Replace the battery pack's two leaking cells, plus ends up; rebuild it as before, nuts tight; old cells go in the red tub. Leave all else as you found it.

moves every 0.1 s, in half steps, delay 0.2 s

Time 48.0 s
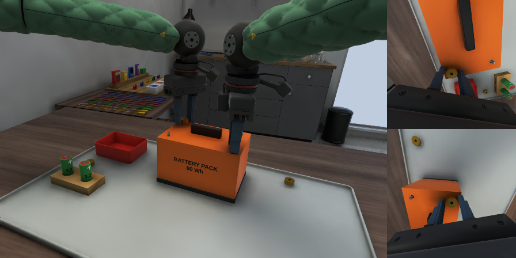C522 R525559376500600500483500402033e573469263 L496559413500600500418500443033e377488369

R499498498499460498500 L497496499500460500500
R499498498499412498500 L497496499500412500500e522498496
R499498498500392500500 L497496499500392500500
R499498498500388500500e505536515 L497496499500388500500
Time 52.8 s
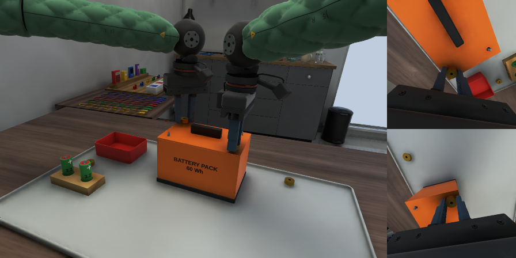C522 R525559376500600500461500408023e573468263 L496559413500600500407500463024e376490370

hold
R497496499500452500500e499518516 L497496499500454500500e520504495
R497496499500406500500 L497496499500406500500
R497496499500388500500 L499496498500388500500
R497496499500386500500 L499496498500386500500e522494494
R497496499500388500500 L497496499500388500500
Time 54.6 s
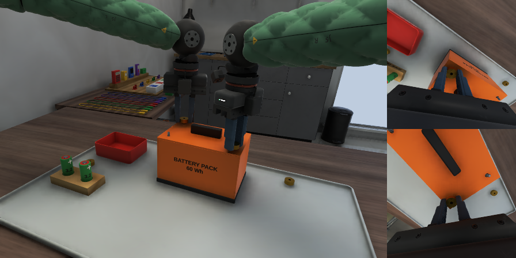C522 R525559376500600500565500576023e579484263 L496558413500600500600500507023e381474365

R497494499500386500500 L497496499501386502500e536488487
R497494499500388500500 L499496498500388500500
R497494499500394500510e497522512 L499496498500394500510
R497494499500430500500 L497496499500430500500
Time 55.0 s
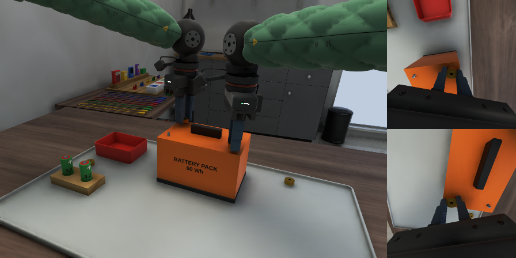C522 R525558376500600500488500599023e580487263 L496558413500600500562500578023e383468362

R497494499500478500500 L497496499500478500500
R497498499500538500500 L497496499500540500500
R497500499500588500500e491498513 L497496499500588500500
R497498499500608500500 L497498499500608500500
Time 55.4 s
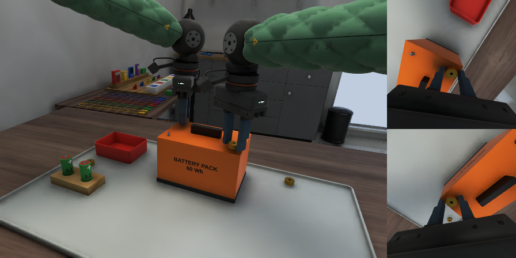C522 R525558376500600500442500581033e580489263 L496558413500600500517500599033e386464360

R496494497500616500500 L496498497500614500500e503548516
R498494496500614500500 L496496497500614500500
R499496498500614500500e489490514 L496496497500614500500
R497498499500612500500 L497498499500612500500
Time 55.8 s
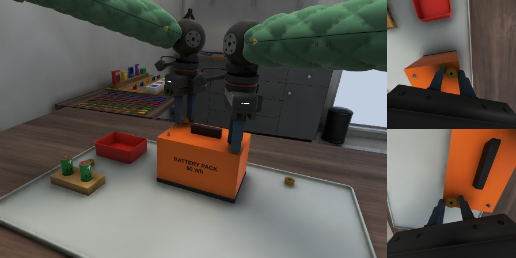C522 R525558376500600500509500600033e580487263 L496558414500600500577500564033e383470363

R496496500500612500500 L497498499499612498500
R497498499500612500500e489492514 L497498499499612498500e510542511
R497496499500614500500 L497496499500614500500
R496494497500616500500 L498496496500616500500
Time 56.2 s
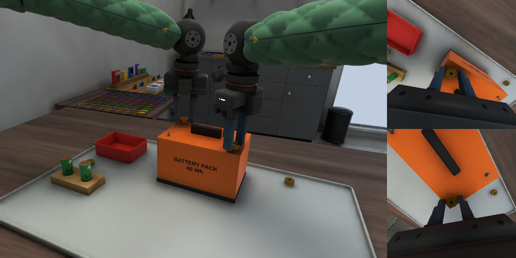C522 R525558376500600500580500560033e579483263 L496558413500600500599500485033e380476366

R496496497500616500500e485488516 L499496498500616500500
R497498499499614498500 L497496499499614498500
R498496501499614498500 L496498500499614498500
R497496499500614500500 L496498500500614500500e513532505
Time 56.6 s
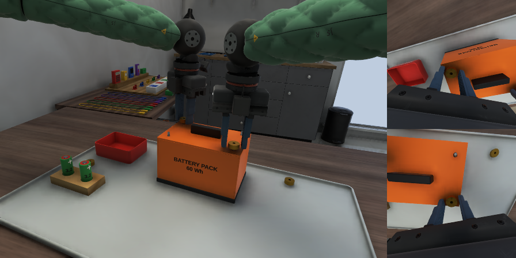C522 R525558376499600500598501481033e577479262 L496558413500600500556500417033e379481367

R499496498500614500500 L499498498500614500500
R499496498500614500500e484484517 L500496496500614500500
R497494499500612500500 L497496499500612500500
R496496497500614500500 L497496499499614498500
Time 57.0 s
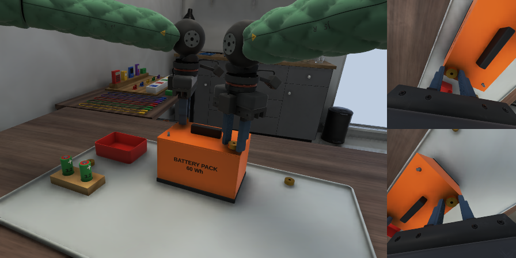C522 R525558376500600500552500414033e576474263 L496558413500600500475500403033e378485369

R497498499500608500481e480484518 L496498500499608498481
R497496499500570500500 L497498499500570500500
R497496499499520498500 L497496499500520500500
R499496498499460498500 L499496498500460500500e521502497
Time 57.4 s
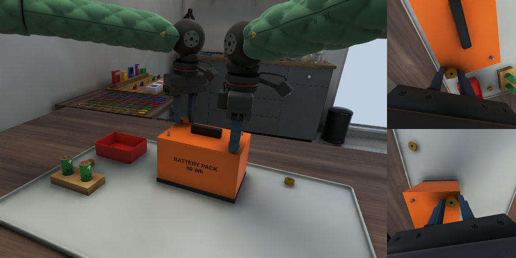C522 R525558376500600500473500404033e573468263 L496558413500600500412500452033e376490370

R499496498500412500500 L499496498500412500500
R499496498500390500500 L499496498500390500500
R499496498500388500500 L499496498501386502500
R497496499500388500500e504536514 L499496498501386502500e523492493
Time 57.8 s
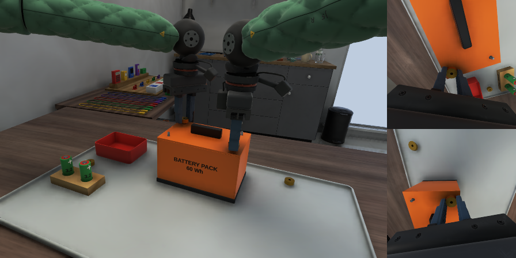C522 R525558376500600500493500400023e574469263 L496558414500600499424500435023e377488369

R497496499500386500500 L499496498500386500500
R497496499500386500500 L499496498502386499500
R497496499500386500500e501532515 L499496498502384499500
R497496499500386500500 L499496498500386500500
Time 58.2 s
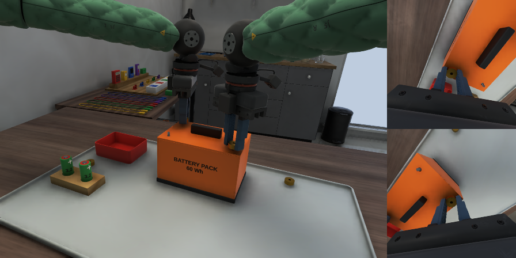C522 R525558376500600500569500427023e576475263 L496558413500600499496499400023e378484368

R497496499500384500500 L499496498500384500500e527490492
R497496499500386500500 L499496498500386500500
R497496499500388500500e500526513 L499496498501386502500
R497496499500386500500 L498496501501384502500
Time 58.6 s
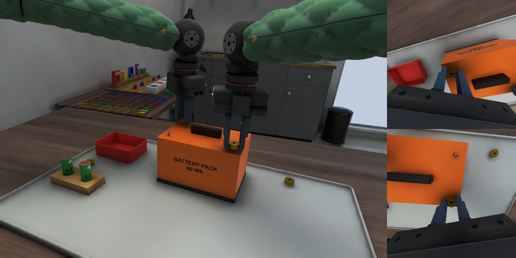C522 R525558376500600500600500503023e578480262 L496558413500600499572500430023e379480367

R497496499500386500500 L498496501500386500500
R497496499500384500500e498526514 L498496501502384499500
R497496499500384500500 L497494499501384502500
R497494499500386500500 L497494499501386502500e533486486
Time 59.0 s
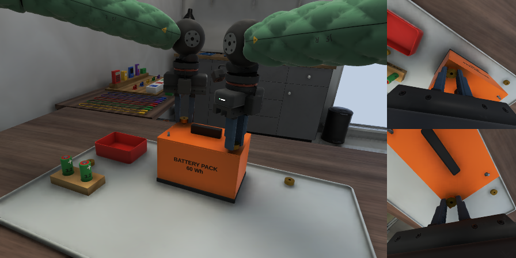C522 R525558376500600500566500575023e579485262 L496558413500600499600500505023e380475365

R497496499500386500500 L497494499500384500500
R497494499500388500500e497522512 L497492499502386499500
R497494499500394500500 L497494499502394499500
R496494497500434500500 L497494499500434500500
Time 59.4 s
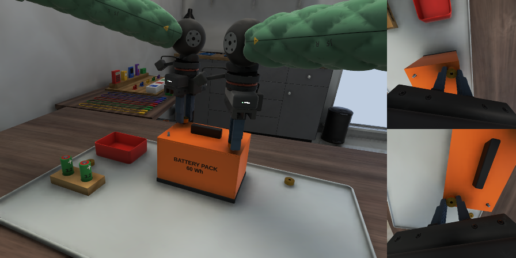C522 R525558376500600500488500599023e580488262 L496558413500600500562501578023e384468362

L497496499
R497496499500496500500
hold
hold
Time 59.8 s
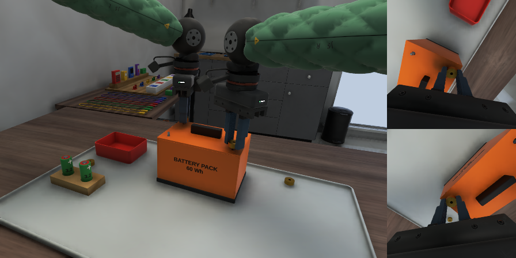C522 R525558376500600500441500581023e580490262 L496558414500600500516500599023e385464360

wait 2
R497476499 L496474497
R500456496 L492456497500504500500
R506450490500504500500e496482500 L477452493500516500500
R516464483500510500500e503492492 L459470488500532500500
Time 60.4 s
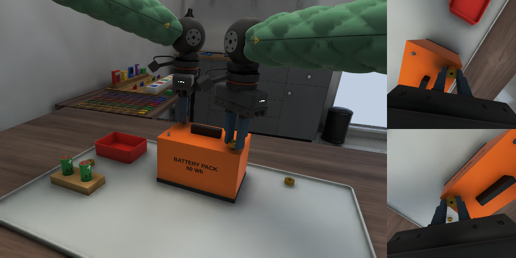C522 R525556376499600500441500581023e580489262 L496556413500600500517500599023e385464360

R530488475499516498500e510504484 L438496485500552500500
R542514467499522498500 L423522481500568500500
R552538460500526500500 L410544478500582500500
R556554456500528500500 L407556476498588501500e419544525
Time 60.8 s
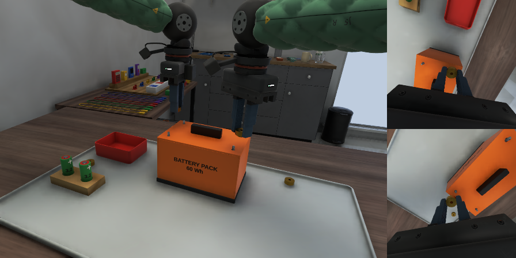C522 R529550373500600500447500585023e582486258 L488550411500600500538500592023e376460360

R556568454500528500500 L408562475498590501500e423550523
R552572455500526500500 L411566476500592500500e426554522
R551578458500526500500 L409572477500594500500e425560520
R545578463499526498500 L415572479498592501500e433562516
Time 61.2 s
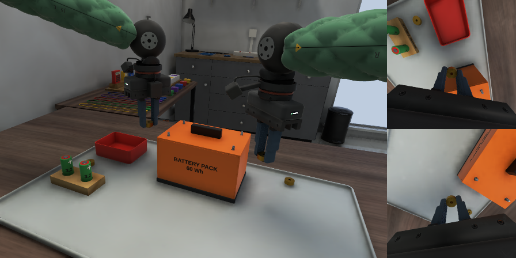C522 R540561364500600500465500593023e589491247 L470562407500600500585500552023e356466365

R535574470500522500500 L424572481498586501500e444562513
R527568478500518500500 L437564483499578498500e456554510
R517558485500512500500 L449556486500560500500
R509548491 L460548490500544500500
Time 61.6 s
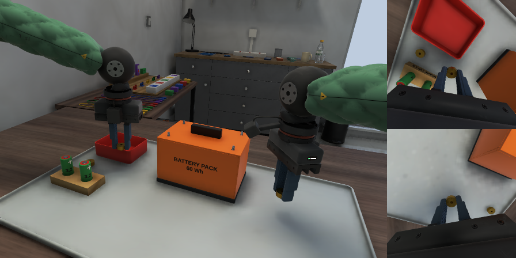C522 R550578357500600500482500598023e593499239 L452578402500600500599500488023e339476367

R504536494 L476538491500524500500
R501524497 L488526497500510500500
R497510499 L495512498
R497500499500500500517 L496502497500502500517
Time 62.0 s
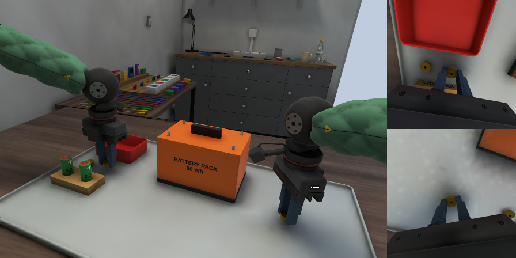C522 R553588355500600500488500599023e594504238 L444588400500600500590500457023e332482368

hold
hold
hold
hold
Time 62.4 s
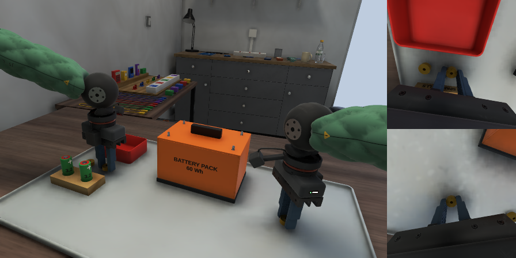C522 R553591355499600500488500599026e594504238 L444591400500600500589500454035e332483368

hold
R497474499502502499505e493488514
R496450500e494482512
R489424505500506500500e492474515
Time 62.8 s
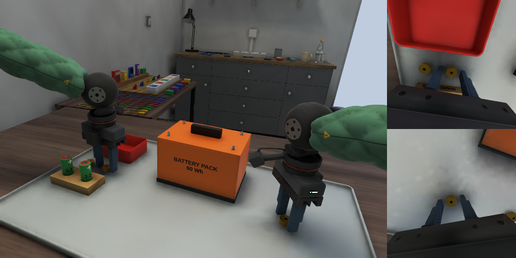C522 R553591355499600500488500599040e594504238 L444591400500600500589500454040e332483368

R482412513500510500500
R472408524499514498500
R462406536500516500500 L498498501
R448414545500520500500
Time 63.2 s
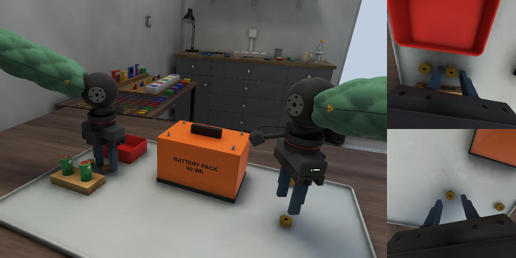C522 R551578356500600500492500600045e594498238 L443591400500600500589500454040e332483368

R442426550500522500500e462466573
R433436559500522500500
R430446562500522500500
R425458566500524500500
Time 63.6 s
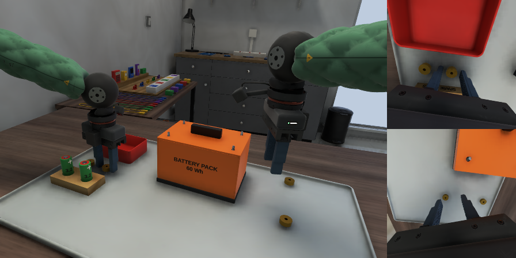C522 R544562364500600500504500600045e589490247 L444591400500600500589500454040e332483368

R424466569500524500500
R425474566500522500500e438488589
R431484559500520500500
R439490553502516499500
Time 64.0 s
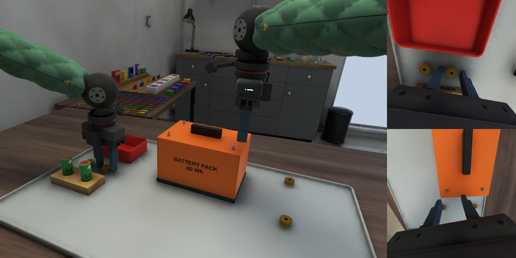C522 R527551379500600500523500597045e579485264 L444591400500600500589500454040e332483368

R446496545502514499500
R459502535502510499500
R472508524500506500500
R487506510
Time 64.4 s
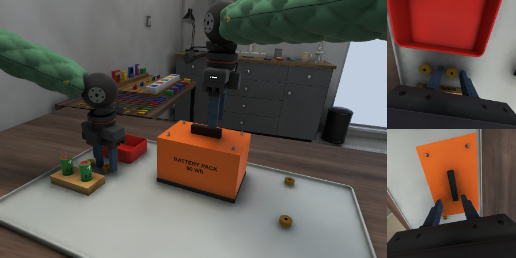C522 R514550391500600500535500594045e568483277 L443591400500600500589500454040e332483368

R496500502 L501496497
hold
hold
hold
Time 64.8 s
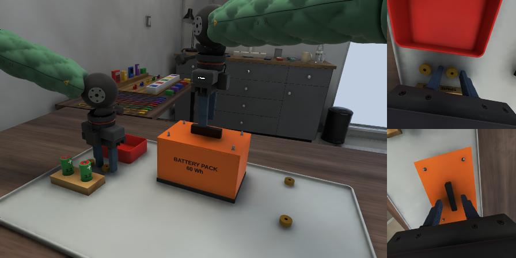C522 R510551395500600500538500593045e565484281 L443591400500600500589500454040e332483368

hold
R501498497
R503498496
hold
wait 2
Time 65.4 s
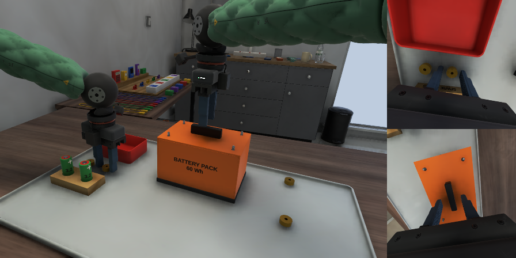C522 R510551395500600500538500593045e565484281 L443591400500600500589500454040e332483368

R498516496
R500534496
R500538496
R501526497
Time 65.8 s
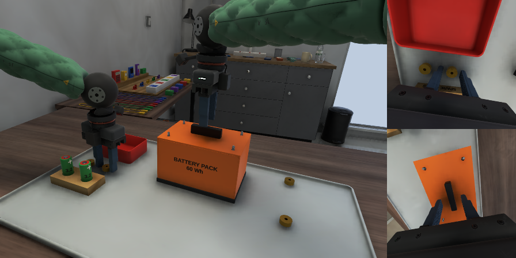C522 R510552395500600500538500593045e565484281 L443591400500600500589500454040e332483368

R499514498
hold
hold
R498496496502498499462
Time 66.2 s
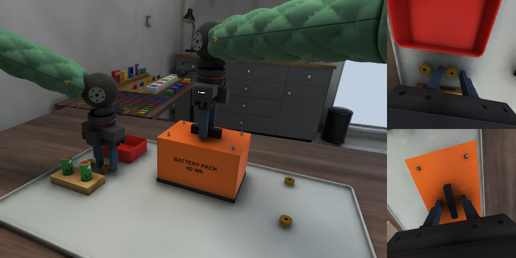C522 R510559395500600500538500593045e566488281 L443591400500600500589500454040e332483368

hold
R501496497500500500500
hold
hold
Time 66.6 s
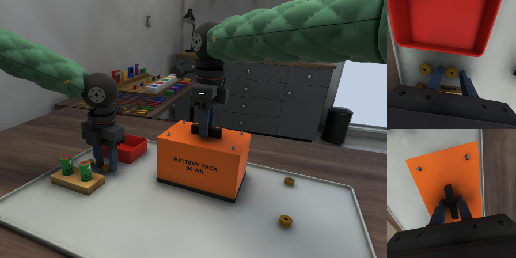C522 R510559395500600500537499593018e566487281 L443591400500600500589500454040e332483368

hold
R501474497e491498509
R501448497e488484508
R499418498e486472507
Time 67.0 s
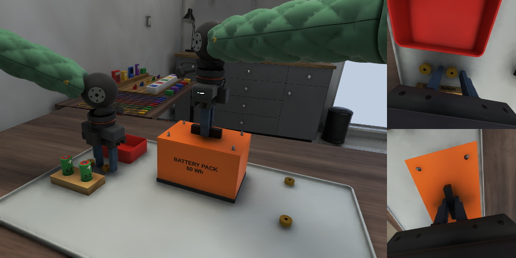C522 R510559395500600500537500593015e566488281 L443591400500600500589500454040e332483368

R498400496e485468505
R499386498e481464507
R501388497e481466507 L499494498500500500510
R499394498e479468508 L502474499
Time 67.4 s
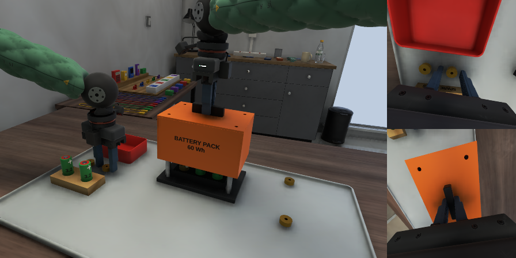C522 R510542394500600500537500593015e565480280 L443591400500600500589500454040e332483368

R500400496e481472507 L504448498500504500500
R507416486e487476502 L514420496500512500500
R513430472e501482488 L524404495500522500500
R526448448e521490470 L546402494500536500500
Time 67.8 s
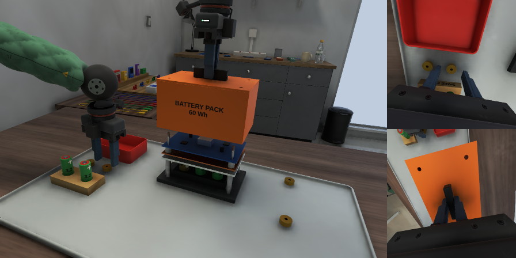C522 R510521394500600500537500593015e563471278 L444584400500600500588500452050e331481367

R536462427e537496452 L563406492500548500500
R547480409e551504434 L582418490500558500500
R548496400e556512427 L592430489500566500500
R549510397e557522424 L601444490500568500500
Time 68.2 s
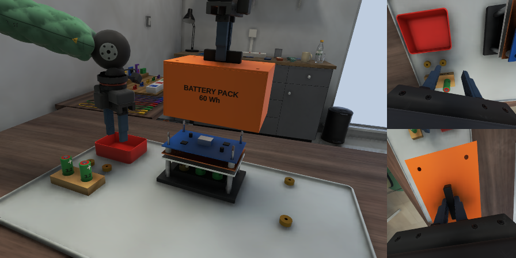C522 R516512382500600500537499593015e568466269 L454564399500600500571500429050e336474366

R547518403e553526426 L604456490502566499500
R545530403e551532425 L608470491500568500500
R541538405e548534424 L610476490500568500500
R539548410e544540428 L608486489499566498500
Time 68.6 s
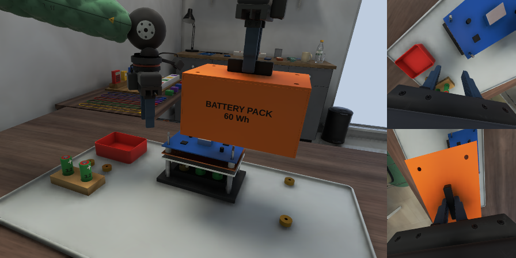C522 R525514364500600501537499593015e581469250 L473555398500600500535500406050e352472367

R538554416e539544433 L604494491501564497500
R533564425e533546440 L588504494502554499500
R528572433e530548446 L572508493502542499500
R522582443e526552457 L553514495499530498500
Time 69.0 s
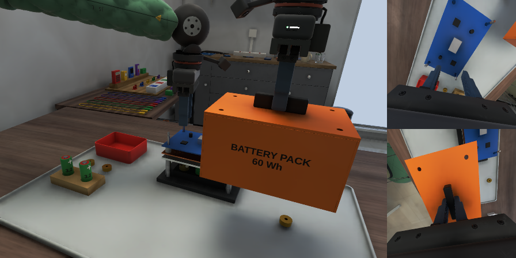C522 R535527344500600501537499593015e591476232 L499552396499600500481500402050e374476367

R516588455e520548468 L536518496499518498500
R510586469e513542485 L516514497502508499500
R505578482e509536496 L502502499502502499500
R500564491e505530506
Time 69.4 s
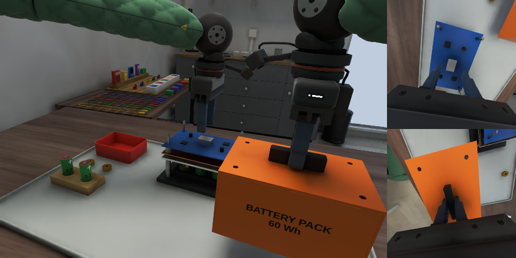C522 R541546333500600500537500593015e596485220 L510556395500600499463499407050e387481366

R498552496e503526512
R496538497e502520513
R499524498e500514513
R497510499e499508512
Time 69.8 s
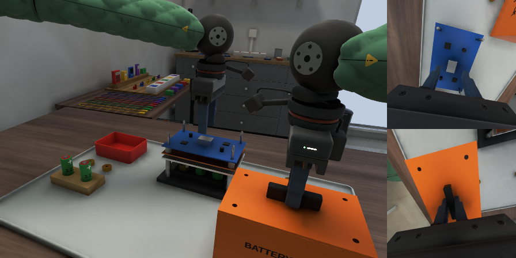C522 R541560331500600500537500593015e598491219 L510556395500600500462500407050e387481366

R497500499500500500529
hold
hold
hold
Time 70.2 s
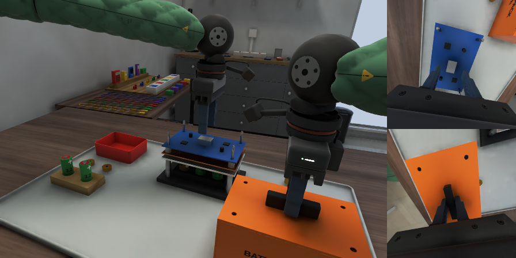C522 R541563331500600500537500593030e598492219 L510556395500600500462500407050e387482366

hold
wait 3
R494494501
hold
hold
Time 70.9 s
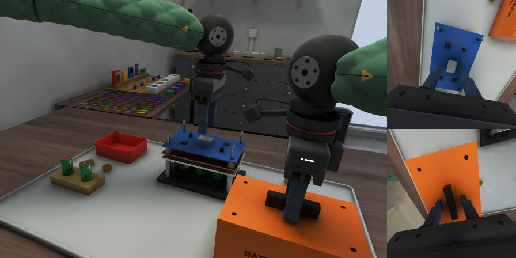C522 R541563331500600500537500593044e598492219 L510556395500600500463500407050e387482366

hold
L499512498
L499528498
L499536498
L497532499
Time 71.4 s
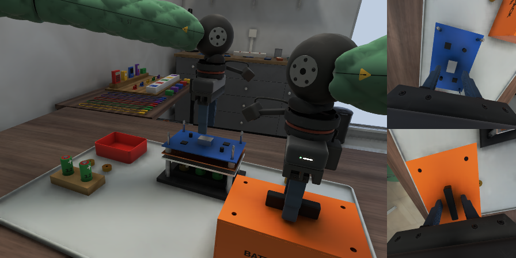C522 R541563331500600500537500593044e598492219 L510557395500600500463500407050e387482366

L496526497
R496496497 L496518497
L497506499
hold
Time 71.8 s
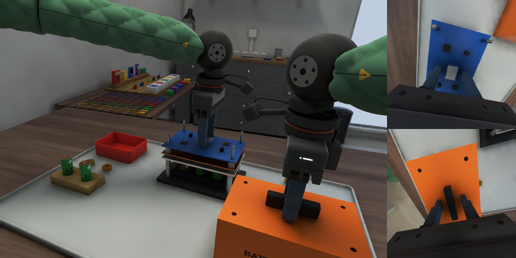C522 R541563331500600500537500593044e598492219 L510564395500600500463500407050e388486366

hold
L497496499500500500467
hold
hold
hold
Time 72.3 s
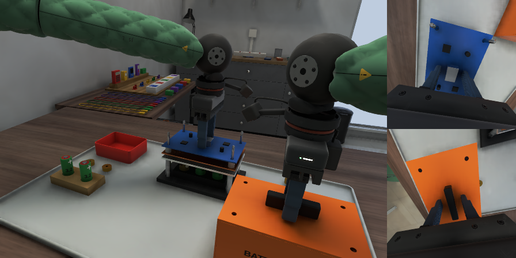C522 R541563331500600500537500593044e598492219 L510565395500600500463500407050e388487367

hold
hold
hold
L497498499500500500493
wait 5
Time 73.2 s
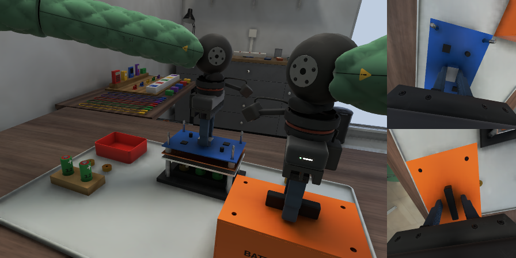C522 R541563331500600500537500593044e598492219 L510565395500600500463500407023e388487367

L496472497
L496446497
L497428499
L496426495e511476490
L487434486e499478494
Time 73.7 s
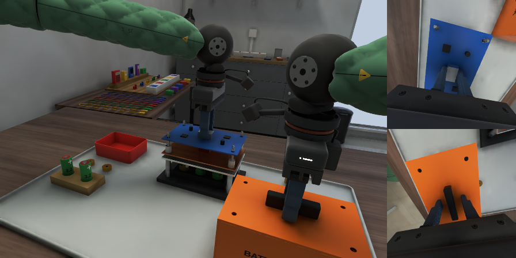C522 R541563331500600500537500593044e598492219 L510561395499600500463500407023e388484366

L471446472e484478499
L449468453e460482504
R497494499 L433480434e441484506
R496476500 L421500422e433492508
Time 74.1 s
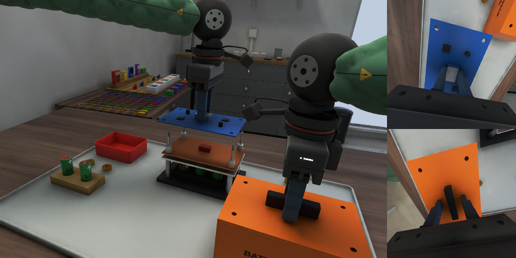C522 R541563331500600500537500593044e598492219 L507547391500600500463500407023e384477365

R495454504 L419512419e433496508
R488446521 L419530419e435506508
R480450538 L424542423e444514509
R467460562500500500500 L430560431e456524510
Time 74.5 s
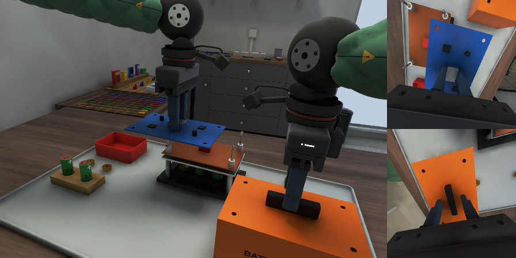C522 R540557332500600500537500593044e598491219 L491548375500600501463501407023e367472366

R459468581 L438570439e469530510
R452480591 L452582450e482540513
R452488591 L466588465e493548514
R452496594 L481592478e511554515
